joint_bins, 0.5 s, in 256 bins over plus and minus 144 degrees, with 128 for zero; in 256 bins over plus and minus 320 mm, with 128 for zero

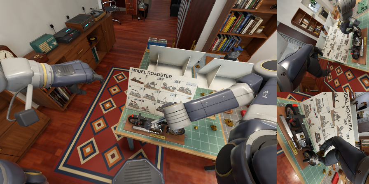R joints 41 89 -114 136 46 -95 86, 310 -184 189, -14 -39 -91, 98 8 -19, 17, tips 15 30 124, 24 62 125, 7 62 125, -10 43 56, -22 42 51. L joints 76 92 -59 129 105 -61 -12, 364 141 410, 36 -8 -93, -38 90 -23, 38, tips 15 -11 124, 15 -83 125, 6 -44 74, -10 -40 66, -22 -39 59. Torso joints 700. Base. Head -5 52. Camera 96 4 708, 61 -6 -79, -9 -100 1

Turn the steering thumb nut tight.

123 128 126 127 129 124 139 6 128 128 128 128 128 128 128 128 128 128 128 128 128 128 128 128 128 128 128 128 128 128 101 128 128 128 128 128 128 128 128 128 128 128 128 128 128 128 129 128 128 128 128 128
